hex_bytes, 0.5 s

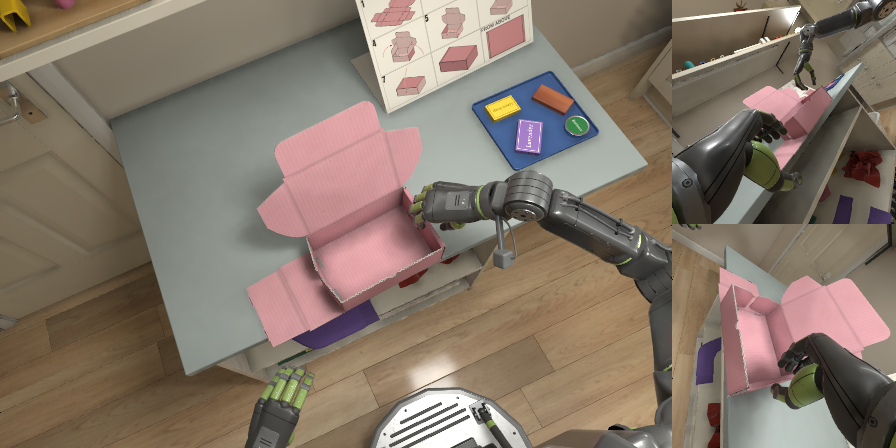R 109 901 362, -12 98 13, -97 -14 19, 27, tips 15 26 124, 21 67 125, 4 68 125, -12 69 122, -27 71 109. L -151 952 53, 23 74 63, -32 67 -67, 65, tips 15 -7 124, 21 -86 125, 4 -87 125, -13 -87 122, -27 -89 109. Base. Camera 1867, -8 92 38, 100 9 0

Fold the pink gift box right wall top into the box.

7A586D84A8728ED38BB7C8008008008008008008008008008008008008008008006DBB60BC0ABA6BC8A6530800800800800800800800800800800800800800800800800800800
